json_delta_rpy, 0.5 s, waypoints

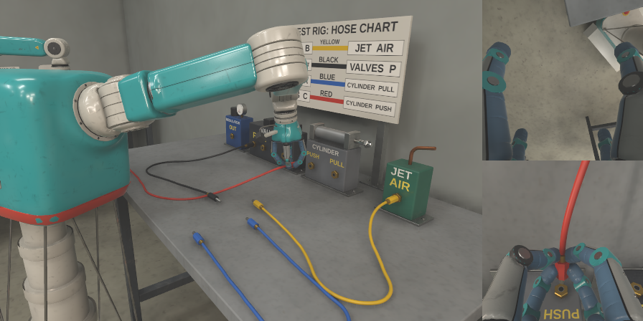R 401 -505 73, 14 -6 -99, 96 26 12, 13, tips 0 -11 121, 11 0 121, 0 15 122, -16 0 122. L 369 328 171, 0 0 -100, 0 -100 0, 126, tips 0 73 123, 73 0 123, 0 -73 123, -73 0 123. Base. Camera -478 -793 385, 85 42 -31, 44 -90 -1

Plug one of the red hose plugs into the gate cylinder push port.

{"right": {"position": {"x": 16.3, "y": -11.3, "z": -12.9}, "rotation": {"roll": -0.3, "pitch": -0.1, "yaw": 0.0}, "grip": 0.00, "thumb": {"thumb_x": 0.0, "thumb_y": 30.0, "thumb_z": -26.0}, "index": {"index_x": -39.0, "index_y": 0.0, "index_z": -43.0}, "middle": {"middle_x": 0.0, "middle_y": -44.0, "middle_z": -46.0}, "ring": {"ring_x": 43.0, "ring_y": 0.0, "ring_z": -44.0}}, "left": {"position": {"x": 0.1, "y": 0.2, "z": -0.2}, "rotation": {"roll": -0.3, "pitch": 0.2, "yaw": -0.2}}}
